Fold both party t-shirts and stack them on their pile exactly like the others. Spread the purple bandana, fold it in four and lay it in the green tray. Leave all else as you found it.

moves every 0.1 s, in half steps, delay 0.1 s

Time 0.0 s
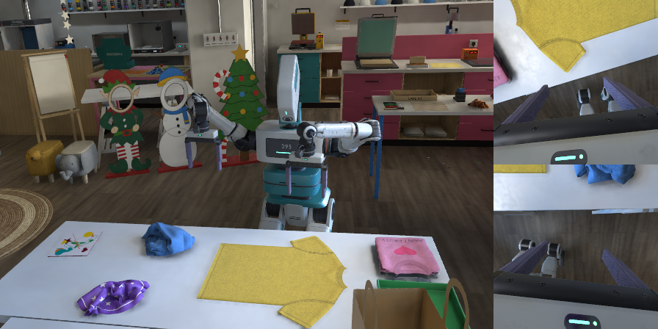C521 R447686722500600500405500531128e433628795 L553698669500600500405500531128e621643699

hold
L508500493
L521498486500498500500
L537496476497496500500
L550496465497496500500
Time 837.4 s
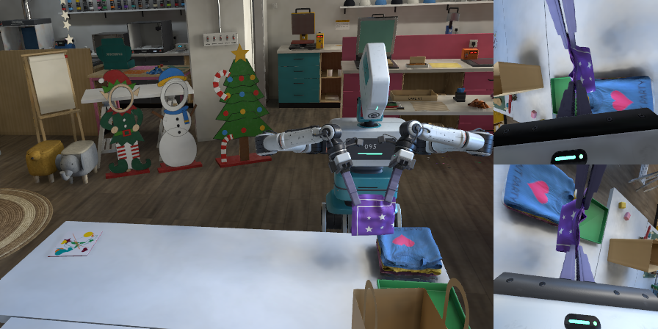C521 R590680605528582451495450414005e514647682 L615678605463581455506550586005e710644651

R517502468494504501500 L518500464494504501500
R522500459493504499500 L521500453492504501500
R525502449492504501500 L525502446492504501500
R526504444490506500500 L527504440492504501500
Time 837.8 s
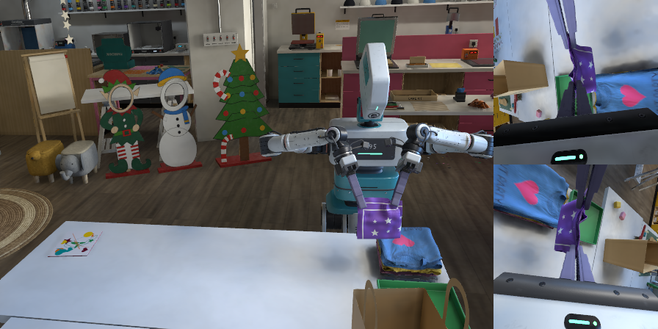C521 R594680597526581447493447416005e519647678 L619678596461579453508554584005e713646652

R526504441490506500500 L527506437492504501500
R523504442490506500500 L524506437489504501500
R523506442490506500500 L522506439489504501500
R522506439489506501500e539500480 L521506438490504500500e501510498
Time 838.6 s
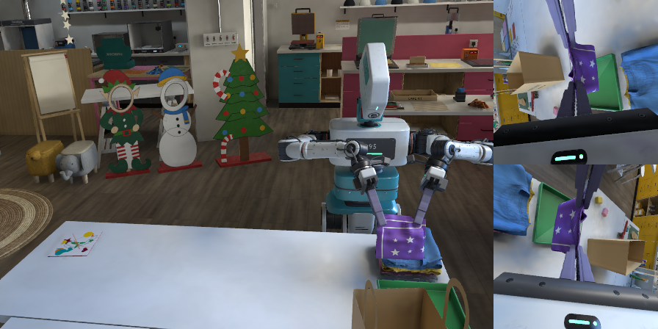C521 R603683570521573434488435425005e536649667 L629681568457571445512565575005e714653651

R513512434487500500500 L513516434488500503500
R512516436489500501500 L512518436488500503500
R512520436489500501500 L512520439489500501500
R511522437486500502500 L511522440489498501500
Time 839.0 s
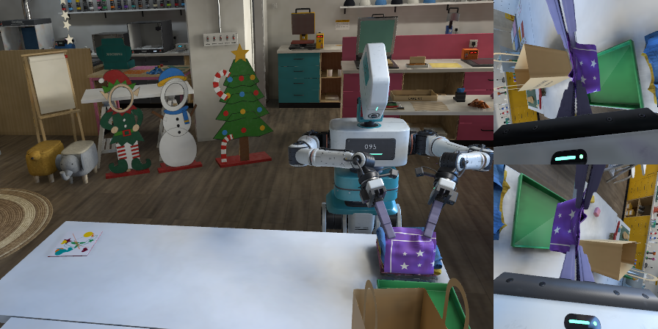C521 R606686556520567429489429430005e546652663 L632685553455566440511571569005e711658649

R508526441486500502500 L508526441486498502500
R506530441486502502500 L507532442486500502500
R504538447487502500500 L505538448489500501500
R503544454489500501500 L503544454489500501500
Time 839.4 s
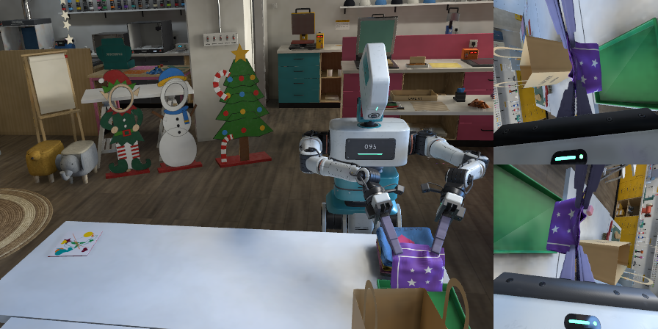C521 R608693543519561423490423437005e556658660 L633691540454560434510577563005e705663647

R501546463490500503500 L500548464489500501500e486526499
R501544473492500501500 L503546474492498501500
R501536483493500499500 L501536483494498501500
R499526489 L499526489497500500500
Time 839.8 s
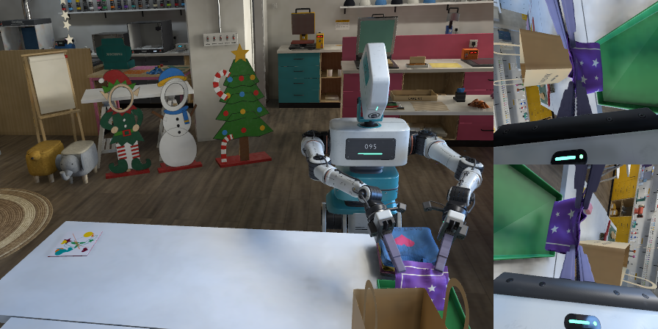C521 R608703535518556419491419442005e565665659 L634701533454555430509581558005e701669646

R499512494497500500500 L499512494497500500500
hold
hold
hold
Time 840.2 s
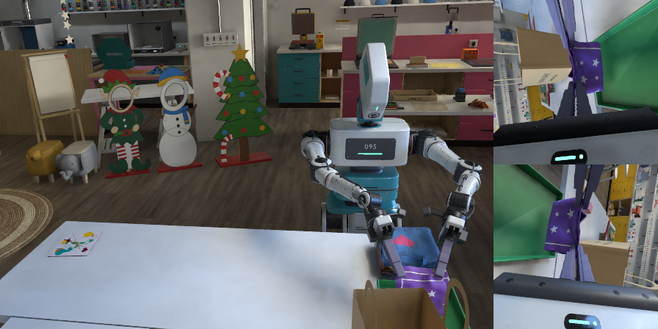C521 R608705534518554418491418444005e566668659 L633704532454554429509582556005e700671646

R500500500
hold
hold
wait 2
R500506500 L500506500
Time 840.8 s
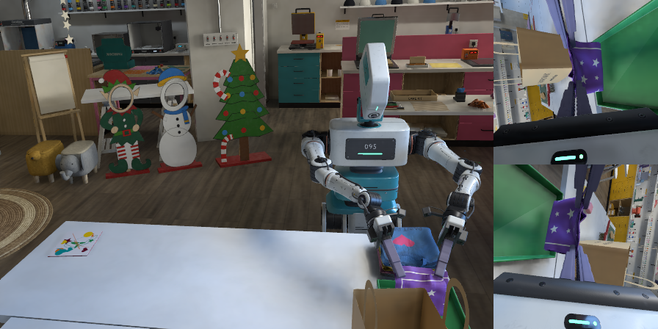C521 R608705534518554418491418444005e566668659 L633704532454554429509582557005e700671646

R500512500 L500512500
R501520498502500501500 L500520500
R503524500 L500524500503500500500
R502530501501500498500 L502530501
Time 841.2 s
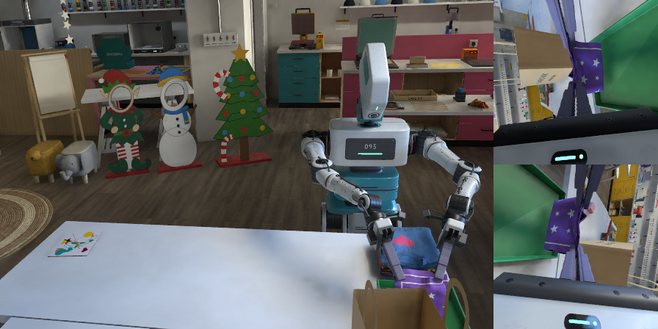C521 R608709534518555419491418443005e567669659 L633707532454554429509582557005e700673646

R502534501501500498500 L500534503
R502532504506500499500 L502534504504500498500
R501530508508500499500 L502530507508500499500
R500530516511500499500 L502528514511500499500
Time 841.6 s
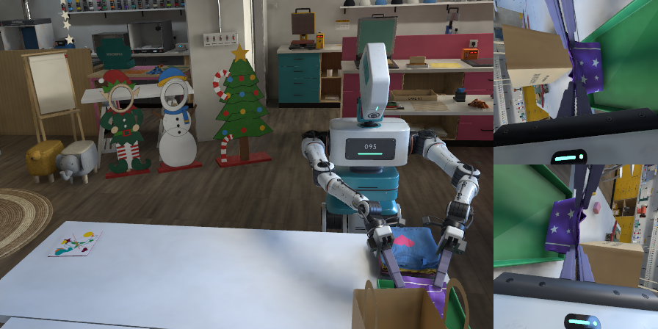C521 R609716535519557420490420440005e569672659 L634714533455557431510580559005e699675646

R503530522512500497500 L503528522512500497500
R505524527514500498500 L505526527514500498500
R503524525514500498500 L505524527514500498500
R504524524514500498500e493494502 L503522525514502498500
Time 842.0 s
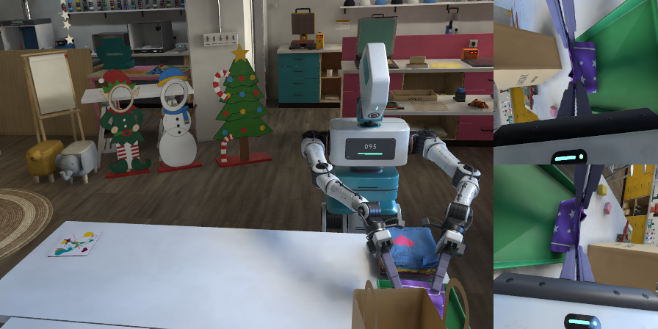C521 R609722540519565426489427433005e568674659 L635720538456564437510574567005e700676647

R503524525514500498500 L503522522515502497500
R502520524514500498500 L504520521515500497500
R503520522515500497500 L501518521514500498500
R504520524515500497500 L503518522514500498500
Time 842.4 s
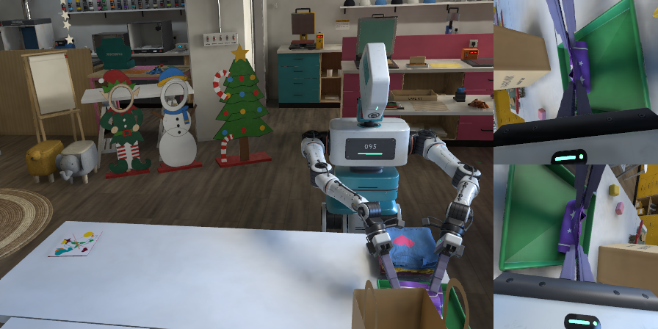C521 R610727545521572433488434426005e566673659 L635725543457571445512566575005e700676647

R504520524517500498500 L503520522515500497500
R504522524516500500500 L503520522515500497500
R506522525514500498500 L504520524516500500500
R503522525514500498500 L504522524516500500500
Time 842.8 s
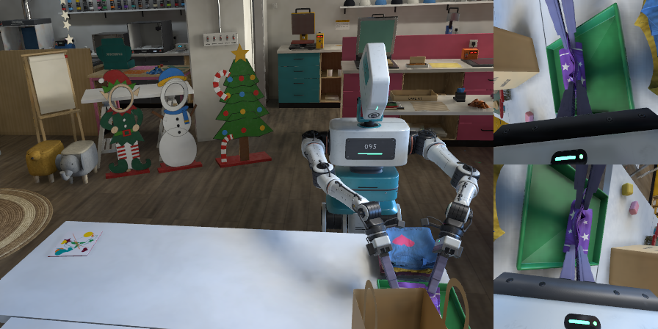C521 R611731550522578442487443419005e569673659 L636729548458577453513557581005e699676646

R502522524515500497500 L504522524515500497500
R503520525515500497500 L503520522512500497500
R503518522511500499500 L504518521511500499500
R504514518508500499500 L502514517510500497500
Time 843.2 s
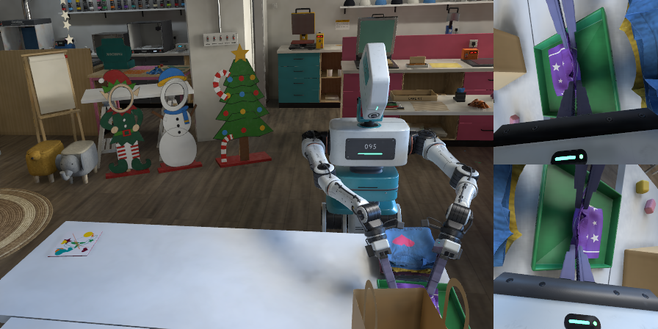C521 R612736556524584451486453413005e570674659 L637734553459582461514548587005e698677646

R501512511507500501500 L501510511507500498500e496494499
R501506506 Le500492500
hold
hold
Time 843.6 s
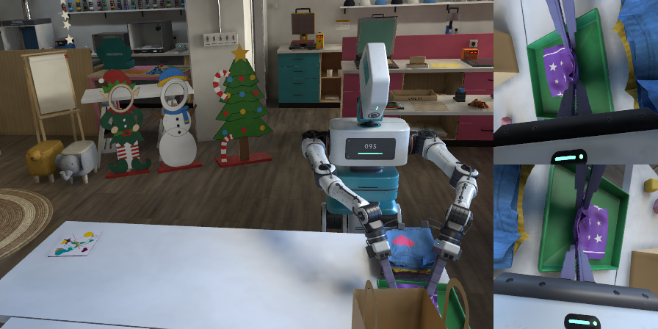C521 R612738558524586454486456411005e571675659 L637736555460584464514544589005e697676646

R500498500501500498500
R500498500
L499500502
hold
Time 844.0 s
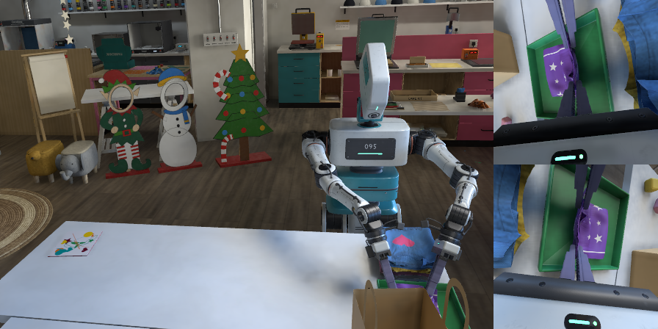C521 R612738558524586454486457411005e571675659 L637736555460584464514544589005e697676646

hold
hold
R500500500500500500520 L500500500502500501519
hold
L500500500500500500500
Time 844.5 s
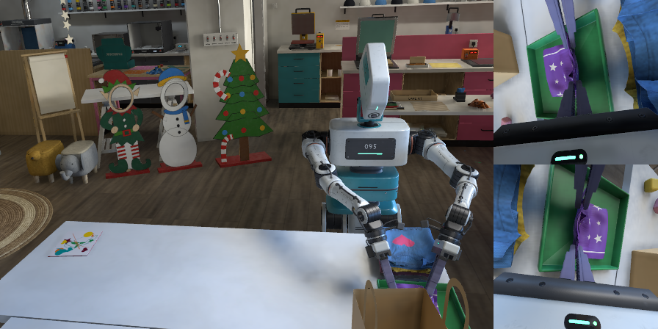C521 R612738558524586454486456411005e571675659 L637736555460584465514544589005e697676646

hold
hold
hold
hold
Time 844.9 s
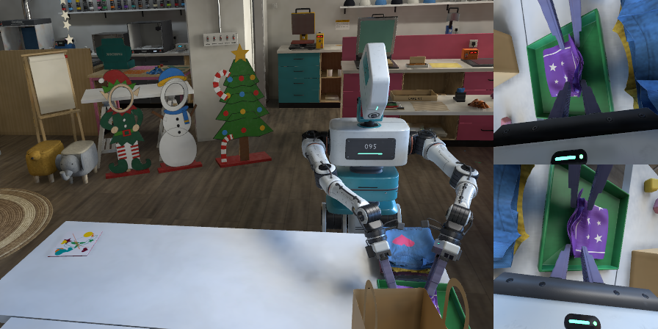C521 R612738558524586454486456411025e571675659 L637736555460584465514544589024e697676646

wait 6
R501502506 L499502504503500500500
R501504511506500499500 L501506508506500499500
R500504516508500499500 L502506514508500499500
R504502521510500497500 L504508518510500497500
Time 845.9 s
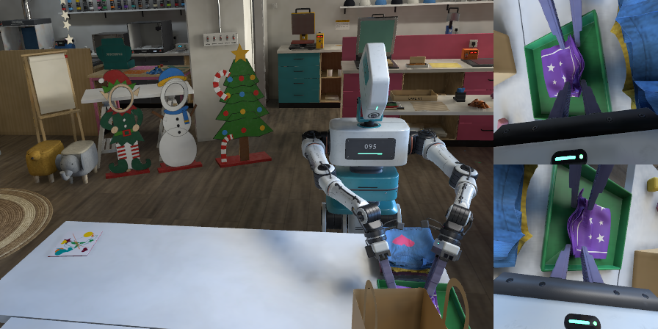C521 R612738559524587456485459410025e570675659 L637736556460586467514541590024e697676646

R503502525512500497500 L504506524512500497500
R505502527514500498500 L503504525514500498500
R504494524510500500500 L504496521510500500500
R504488518506500499500 L502490517506500499500
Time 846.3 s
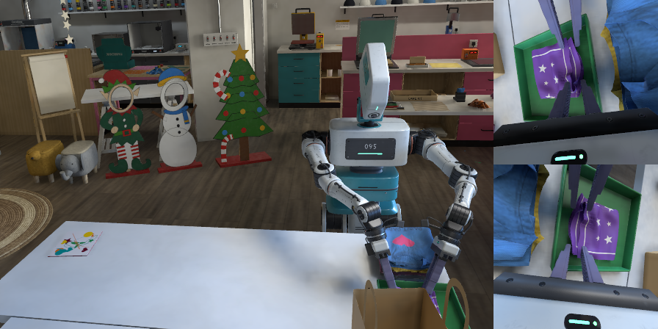C521 R613739565526590464485467407025e570674659 L638737561461589475515533593024e696675646

R499482512 L503482512
R499478507503500500500 L502478507
R502476504 L500476503
R502474501500500500500 L499474502
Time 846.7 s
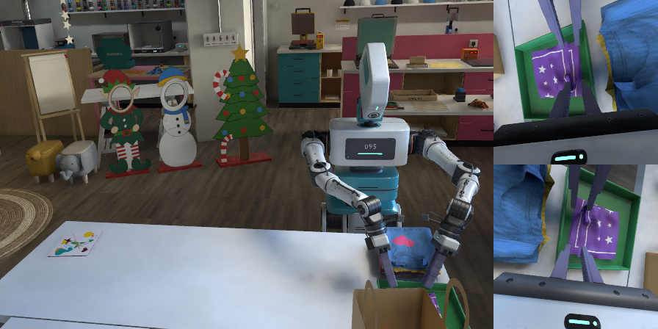C521 R613734567526591466485469406025e567673659 L639733563462589476515531594024e699674646

R500474500497500500500 L500474500
R497476500 L500474500497500500500
R500476500 L500474500
R501474498497500500500 L500474500497500500500
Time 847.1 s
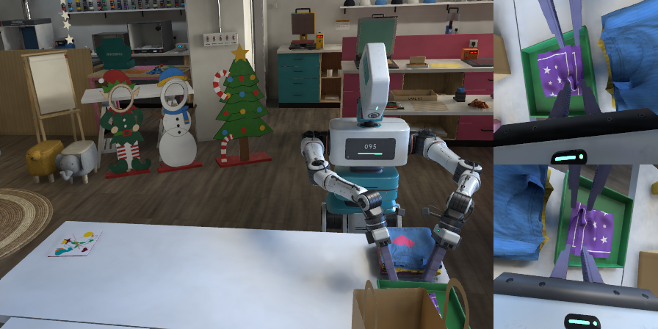C521 R613729567525590465485468406025e565670659 L639727563462589475515532593024e700671646

R501474498 L498474499
R500476500497500500500 L500476500497500500500
R500474500e489482501 L501476498
R498474499497500500500 L501474498e503486502
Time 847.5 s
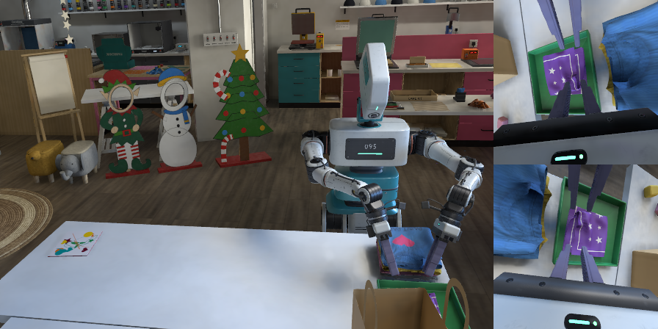C521 R614723567525589463485466407025e563668659 L639722563461588473515534593024e701669646

R500474500 L497474500497500500500e504480498
R500474500497500500500 L498476499
R500476500 L501476498499500502500
R498476499497500500500 L500474500499502502500
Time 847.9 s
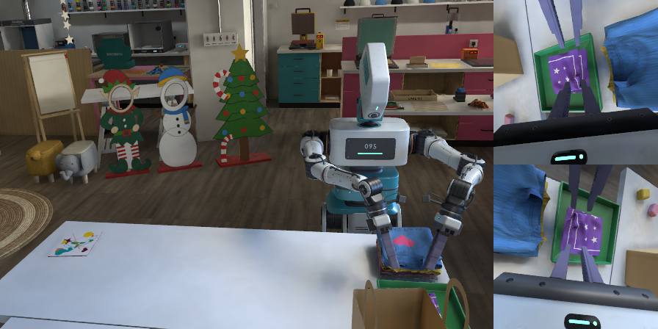C521 R613717567525589461485464408025e562664659 L639716563461588472514536592024e702666646

R501476498 L500476500497500500500
R501478498 L500478500497500500500
R500484500 L500484500
R500490500 L500490500
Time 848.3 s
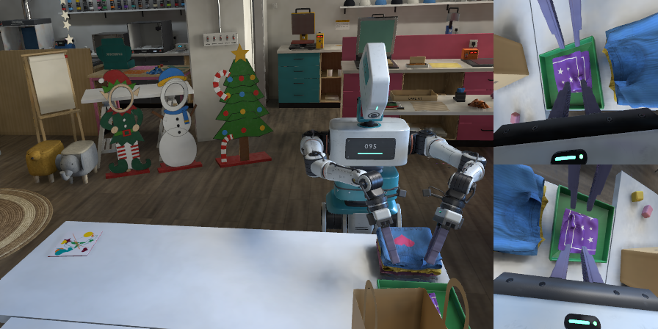C521 R614712566525588460485463408025e561662659 L639711563461587471515537592024e703664646

hold
L500498500
R500500500497500500500
hold
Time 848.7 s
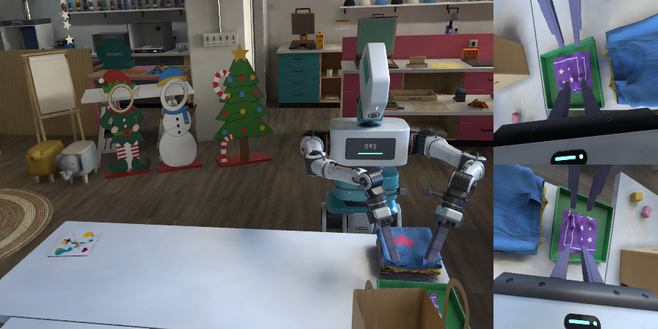C521 R614711566525588460485463408025e562661659 L639710563461587471515537592024e703663646

R497500500500500500500
R500500500
hold
R502498501500500500503 L500498500498500499503
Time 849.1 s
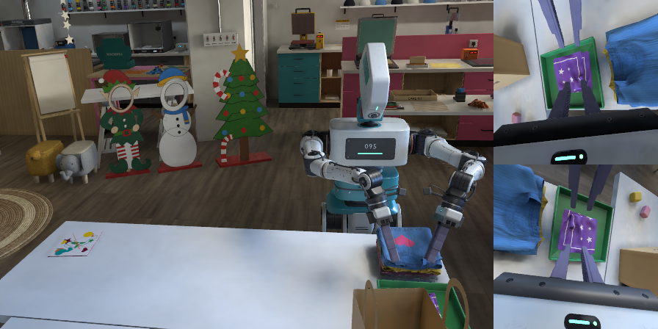C521 R613711566525588460485462409025e561661659 L639710563460587471515537592024e703663646

R499490504 L502490504
R497478510500500503509 L503478510500498497510
R495462519 L502464517
R495452526500502503509 L502452524500498497508
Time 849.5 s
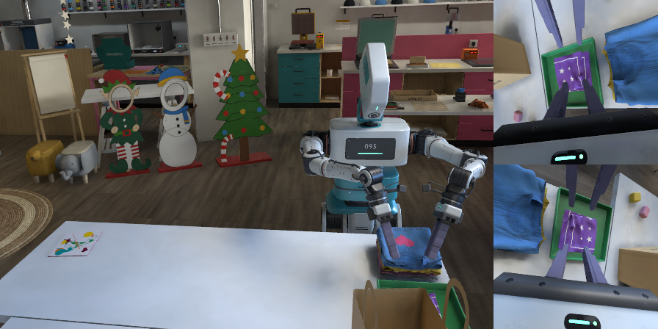C521 R613708568524588460486462408034e560660659 L639707564462588470515538591034e704662647

R494446533502504504500 L504446531499498494500
R495442539501502506509 L504444536499498494510
R491448547502502507500 L507450543499498494500
R488454554502502507506 L507456549502498494506e527472514
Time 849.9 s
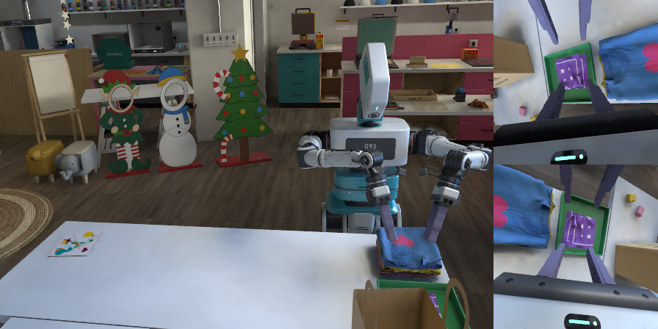C521 R612696576520589459485462409052e554654661 L640695572466588468514538591052e708657648

R490460561502502504500 L507462556502498494500e527472514
R489468563503502502506 L506468561502500494506e528474517
R489472565505500504500e466476517 L506472561501500496500e529482515
R489472565503500505506 L506474563501498496506
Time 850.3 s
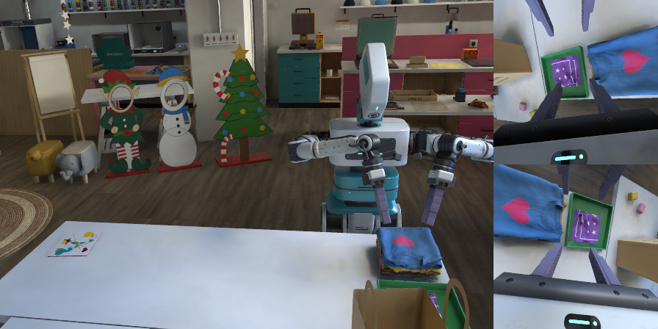C521 R610687589516590460485463409064e546649663 L641687584470590468515537592064e715651652

R488474567 L507474566502498494500
R489478570503502502505 L507478566502498494505
R489482570505502504500 L505482565
R490484568505500504505 L507484566502500497505
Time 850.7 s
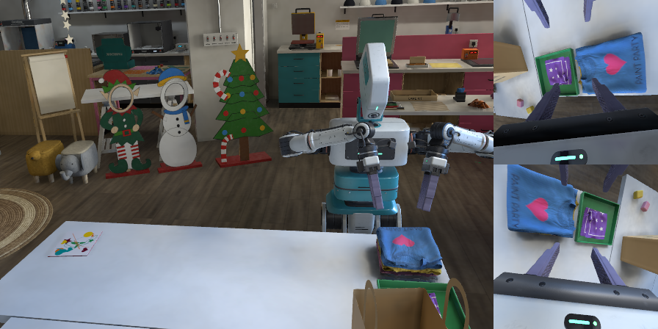C521 R607682605513591461485463408075e538644667 L643681599474591468514537592075e721648655

R489486570503500502500e474482517 L508488567502498494500
R487488571503502502505 L505488568502498494505
R487490571503502502500 L507490569e515480517
R489494570505500504504 L507494566502500497503
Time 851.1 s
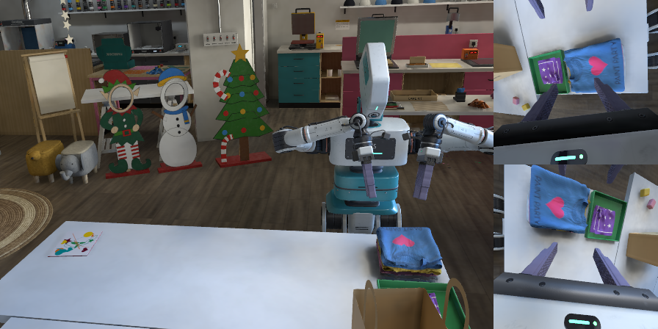C521 R605679621511592462485464408085e532641671 L645678614477592468514536592085e725645658

R489494565503500502500 L506496563502500494500
R491496557503502502500 L504496556
R493500545 L504498544502498497500
R495500532 L504502531
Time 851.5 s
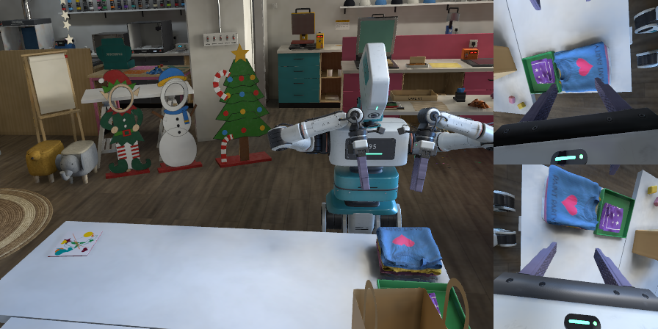C521 R603678634509593464485465407089e528639675 L646678627480593468515535592088e728642661

R496500515502500501500 L500502516
L501500506500500500503
hold
hold
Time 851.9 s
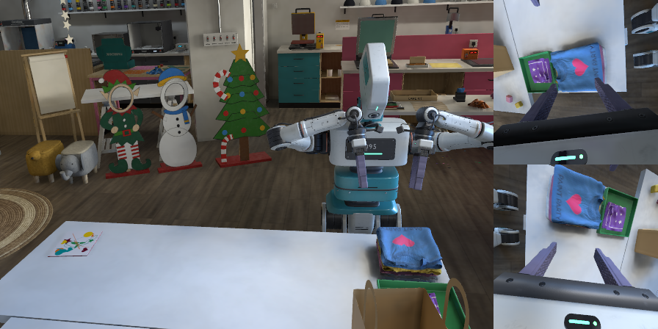C521 R602678637508593464485466407089e527639675 L647678630481593468514535593088e729642662

hold
hold
hold
hold
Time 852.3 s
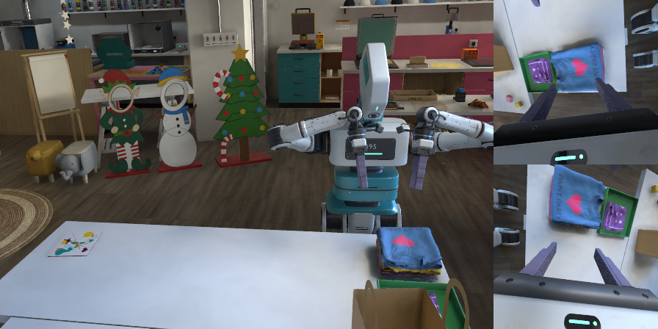C521 R602678637508593464485466407089e527639675 L647678630481593468514535593091e729642662

hold
hold
hold
hold
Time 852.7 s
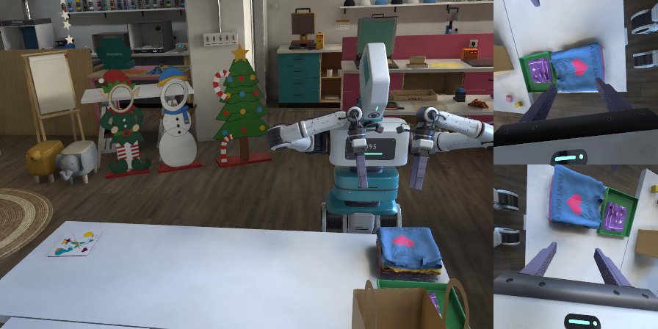C521 R602678637508593464485466407089e527639675 L647678630481593468514535593091e729642662

hold
hold
hold
hold
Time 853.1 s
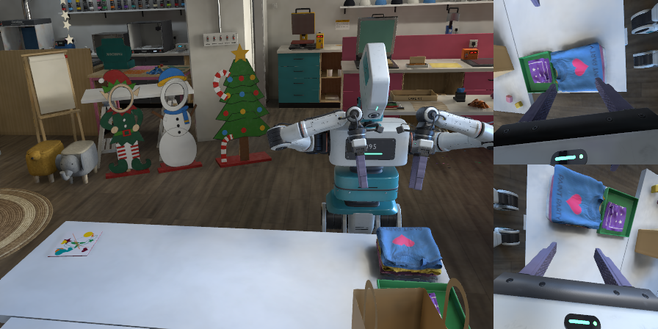C521 R602678637508593464485466407089e527639675 L647678630481593468514534593091e729642662

done
